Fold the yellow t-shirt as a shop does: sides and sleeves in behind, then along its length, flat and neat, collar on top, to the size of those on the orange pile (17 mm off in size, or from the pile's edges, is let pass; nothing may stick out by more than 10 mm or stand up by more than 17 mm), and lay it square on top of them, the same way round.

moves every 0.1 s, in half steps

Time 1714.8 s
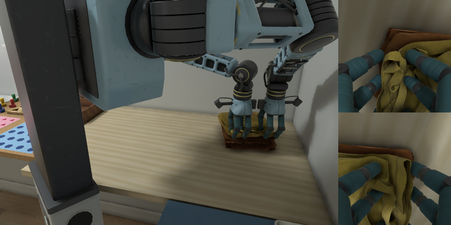C523 R588604447500600507503507400032t519476631i519524631m481524631r481477632e571511379 L561604447500600507496493600025t518520631i519480631m481480631r481520631e493531473

hold
hold
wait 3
R497500497 L497498497500502500500
R496500493500502500500 L497498494
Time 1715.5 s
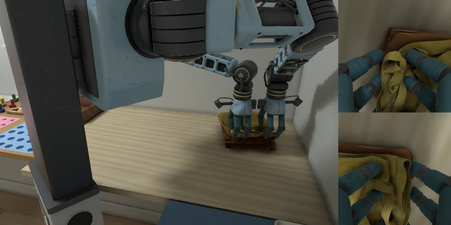C523 R588604447500600507503507400032t519476631i519524631m481524631r481477632e571510378 L561604447500600507496493600025t518520631i519480631m481480631r481520631e493531473

R496500487 L499500490
R497500486 L497500489
R497500483 L496502484
R497502483 L496502484r500500501
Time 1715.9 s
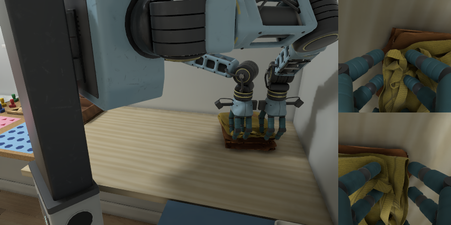C523 R588604444500600507502507400032t519476631i519524631m481524631r481477632e572510376 L561604445500600507497493600025t518520631i519480631m481480631r481520631e493531472

R496502482500502500500 L496502482500502500500
R497500480e504508482 L497500480
R497500477e507512476 L497500480r500499500
R497500477e507510476 L497500477
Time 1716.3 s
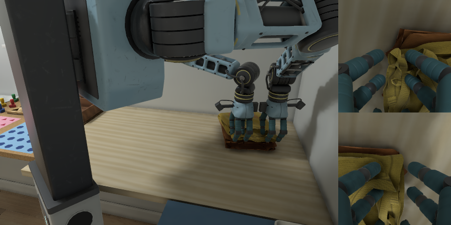C523 R588605441500600508502508400032t519476631i519524631m481524631r481477632e573510373 L561605442500600507498493600025t518520631i519480631m481480631r481522632e494532470

R497500475e507506482 L497500477r500498499
R496500476e506504483 L496500476r500497499
R497500477 L496500476
R497500477 L496500476r500497499
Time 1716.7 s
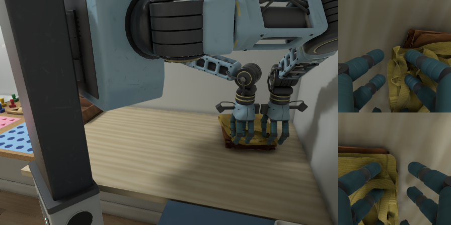C523 R588605437500600507502507400032t519476631i519524631m481524631r481477632e574510369 L561605438500600508498492600025t518520631i519480631m481480631r481521632e495532468

R497500477 L497500477r500497499
R497498477 L497500480r500497499
R497496480r500499499 L497498480r500497499
R497494483 L497494483
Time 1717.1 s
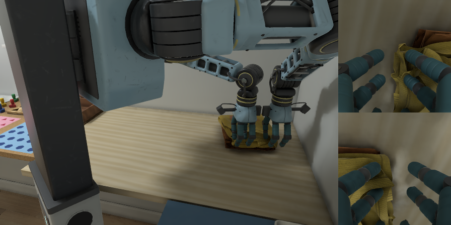C523 R588605433500600508502508400032t519476631i519524631m481524631r481476631e575509365 L561605434500600507498493600025t518520631i519480631m481480631r481520631e495532465

R497486486 L497486486
R497476489 L497476491
R497464494503500500500 L496464496503500500500r500500501
R497454500507500501500 L496454501506500500500r500502501
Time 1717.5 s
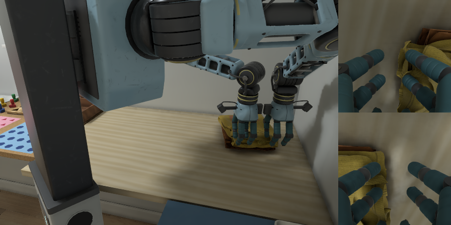C523 R588603431500600508501508400032t519476631i519524631m481524631r481476631e575507362 L561603432500600507498493600025t518520631i519480631m481480631r481518630e496531465

R497444508511500500500 L497446508511500500500
R497440514514500500500 L497440514516500502500
R497438523517500500500 L497438523518500502500
R497442525517500500500 L497440525517500500500
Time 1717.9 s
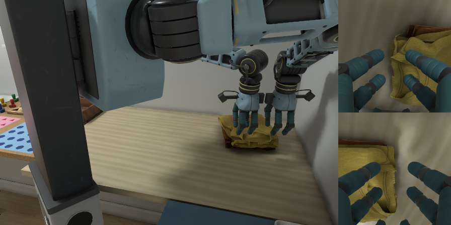C523 R588592433500599516501516401032t519476631i519524631m481524631r481476631e576503357 L561592434500599516498484599025t518520631i519480631m481480631r481520631e497526466

R497448528516500502500 L497448528514500500500
R497456528513500502500 L497458528514500500500
R497472520 L497472520
hold
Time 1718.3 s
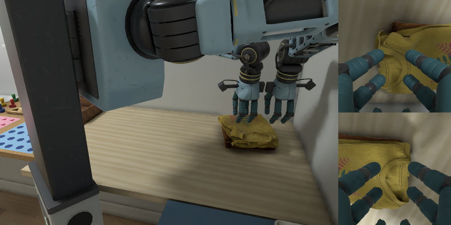C523 R588584438499597524501524403032t519476631i519524631m481524631r481476631e575502355 L561584439500597524498476597025t518520631i519480631m481480631r481520631e498521468

hold
R497498500
hold
Rt500505500i500495500m500494500r500505500 L496500501t500495500i500505500m500504500r500495500
R497500508r500509500 L496502507
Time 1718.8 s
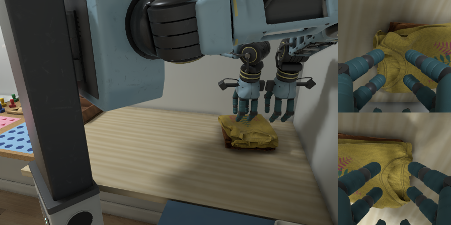C523 R588584439499597524501524403030t519477631i519523631m481523631r481476631e575501355 L561584439500597524498476597023t518519631i519480631m481481631r481519631e498521468

R496502516t500505500i500495500m500494500r500504500 L494502511497500500500t500499500i500502500m500501500r500499500
R496504524t500505500i500495500m500495500r500504500 L494504517t500493497i500510496m500510497r500490496
R495504527499502499500t500503499i500495499m500495498r500504499 L493504521t500499500i500502500m500502500r500499500
R495506532t500512495i500482493m500481492r500519493 L493506524497502500500
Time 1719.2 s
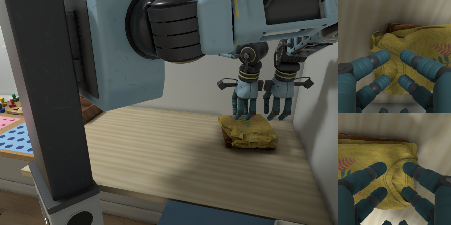C523 R588585442499597524501524403017t519483631i519517631m481516631r481483631e575502359 L561585441499597523498477597009t518513630i519488630m481487630r481512630e497521470

R495506535t500504499i500495498m500494498r500504499 L491508525496502499500
R494508542497500500500t500509497i500486494m500486494r500513495 L491510528494502500500
R495510547t500495503i500507504m500508504r500493504 L491512534494500500500i500499500
R495514552496502499500i500508504m500509504e485514565 L491514537494502500500
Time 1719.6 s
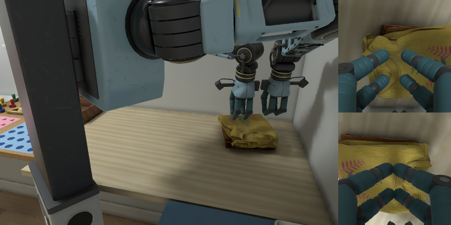C523 R588586449499598522501522402000t519491629i519506627m481506628r481492628e574504367 L560587446500598520499480598014t518515631i519486631m481485631r481515631e495522474

R495514552r500493503e484514566 L491516537494502500500
R494508540 L493512527
R496504521 L494506514497500500500
hold
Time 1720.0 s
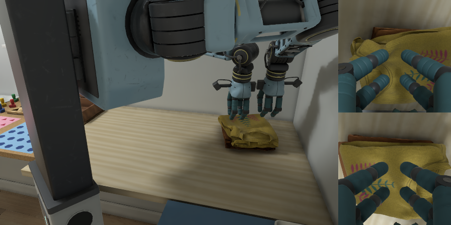C523 R587588456500598521500521402014t519485631i519514631m481515631r481485631e572505375 L559589451500598518500482598014t518515631i519485631m481485631r481515631e493523478

R499498499500500500500 L497498500
hold
R497498500
hold
hold
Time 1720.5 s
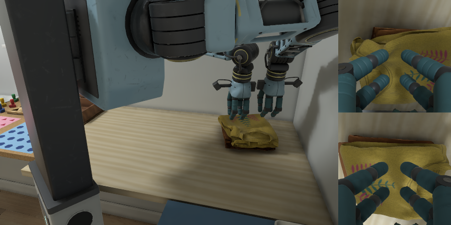C523 R588588456500598521500521402014t519485631i519515631m481515631r481485631e572506375 L559589451500598518500482598014t518515631i519485631m481485631r481515631e492523478

R496504524499500499500 L496506516497500500500
R495510547 L494512531494500500500
R494516565497500500500 L494520545493500499500
R494520568497500500500 L492522549493500499500
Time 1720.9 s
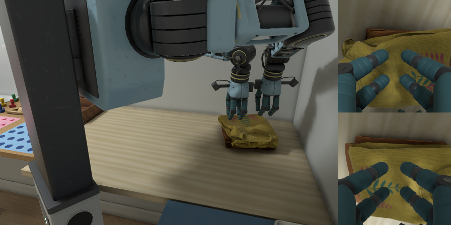C523 R587590464499598519500519402014t519485631i519515631m481515631r481485631e570508382 L559591456500599515500485599014t518515631i519485631m481485631r481515631e491524480

R494520559 L493522541493500499500
R494520548499500499500 L494520531493500499500
R495520535499500499500 L496520521494500500500
R495522527497500497500 L494522514
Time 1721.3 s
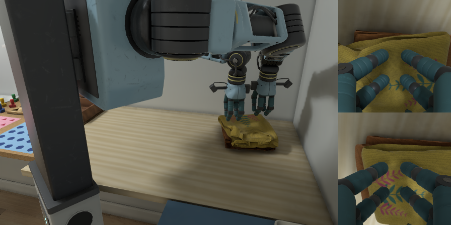C523 R587594471499598518500518402014t519485631i519515631m481515631r481485631e563515393 L558595461500599511500489599014t518515631i519485631m481485631r481515631e488526483

R498524518496500499500 L494522508
R497524511496500499500 L496522504
R496524507496500499500 L497520503
R496522504496500499500 L497518503
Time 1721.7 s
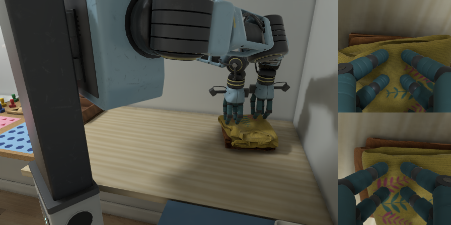C523 R587599474500599515500515401014t519485631i519515631m481515631r481485631e557520399 L558599462500599510500490599014t518515631i519485631m481485631r481515631e488528483

R496514501
hold
L496500499
hold
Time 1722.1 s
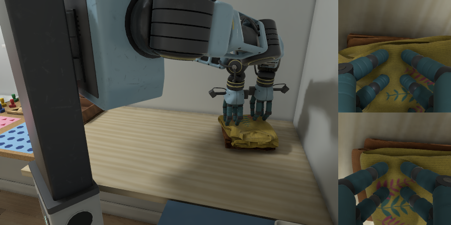C523 R587600474500599514500514401014t519485631i519515631m481515631r481485631e554522401 L558600462500599511500489599014t518515631i519485631m481485631r481515631e488528483

hold
R496498499
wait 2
R496502499 L497500500
R496504499 L497502500
R496508499 L496504499
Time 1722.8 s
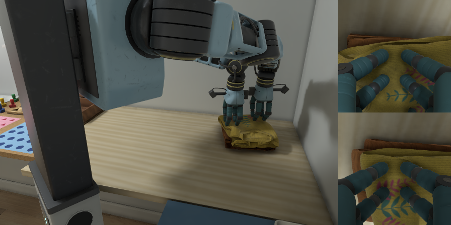C523 R587601475500599514500514401014t519485631i519515631m481515631r481485631e554523402 L558600462500599510500490599014t518515631i519485631m481485631r481515631e488529483

R497510497 L496506499
R497512497 L496508499
R496514496 L496508499
R494512497 L496506499
